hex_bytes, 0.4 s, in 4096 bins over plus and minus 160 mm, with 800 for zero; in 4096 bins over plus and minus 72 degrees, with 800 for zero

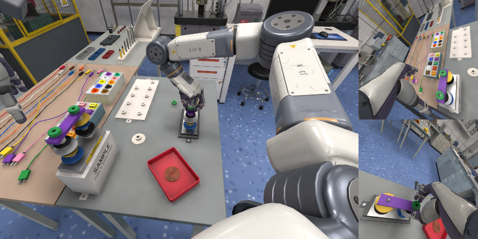R 44 399 481, -1 100 1, 92 1 -40, 29, tips 15 25 124, 24 69 126, 6 69 125, -10 40 63, -22 39 57. L -327 210 267, 0 100 0, 58 0 -81, 96, tips 15 12 123, 21 -106 124, 4 -106 125, -13 -107 122, -28 -104 102. Base. Head -36 45. Camera 538, 0 70 71, 100 0 0

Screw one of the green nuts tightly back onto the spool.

7F28068028047F72CAB1480080080080080080080080080080180081E7FD7FF814800800800800800800000800800800800800800800800800800800800800800800800800800800800
